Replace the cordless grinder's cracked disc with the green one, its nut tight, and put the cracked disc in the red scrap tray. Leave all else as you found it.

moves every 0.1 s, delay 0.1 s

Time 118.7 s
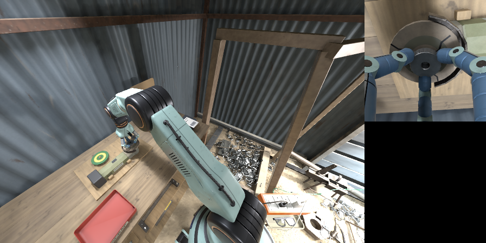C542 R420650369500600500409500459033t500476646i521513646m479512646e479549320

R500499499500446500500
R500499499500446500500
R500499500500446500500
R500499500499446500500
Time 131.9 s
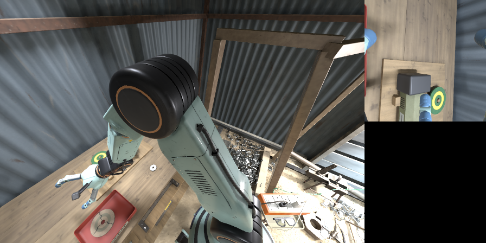C542 R396633300422560484453460579128t500428647i562536647m438536647e492524293

R477500545501510500500
R476501545501510500500
R476501545500509500500
R477503545500509501500
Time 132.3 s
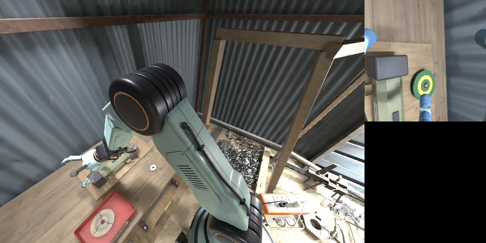C542 R386633321421561495464461585128t500428647i562536647m438536647e487529299

R477504544501509501500
R477505544501508500500
R476506545500508500500
R477512543500507500500
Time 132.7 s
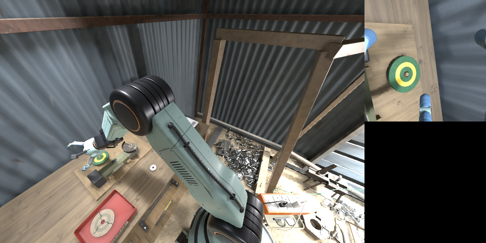C542 R375635341421561504475460588128t500428647i562536647m438536647e481537305

R480519538501506501500
R486527526501504501500
R492532515
R496529506
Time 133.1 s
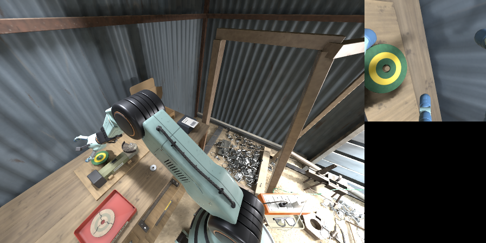C542 R368644355421560510481460590128t500428647i562536647m438536647e474549313

R499523501
R500513500500501500500
hold
hold
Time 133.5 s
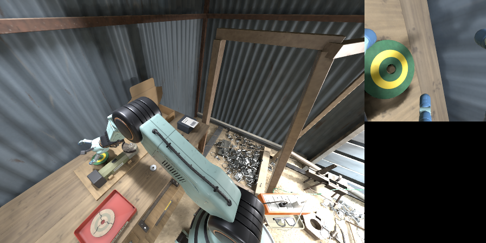C542 R367652357421560511482460590128t500428647i562536647m438536647e470556316

R501508498
R501517497
R501522498
R501522499
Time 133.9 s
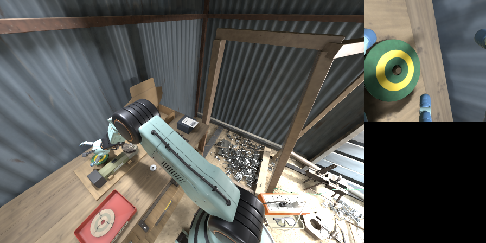C542 R368657356421560511482460590128t500428647i562536647m438536647e469558316

R501518500
R500512500
R500507500
hold
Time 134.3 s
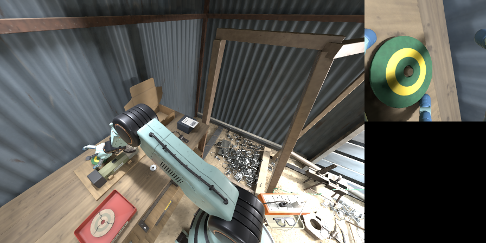C542 R368664356421560511482460590128t500428647i562536647m438536647e467563317

R500500500
hold
Rt500505500m504498500
Rt500511502m509495502
Rt500511502m509495502
Rt500509501m509495501
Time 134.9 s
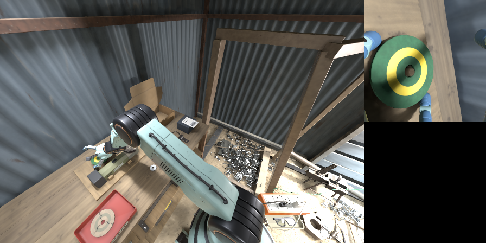C542 R368664356421560511482460590119t500436648i562536647m443533648e467563317

Rt500509501m509495501
Rt500511501m508494501
Rt500513501
hold
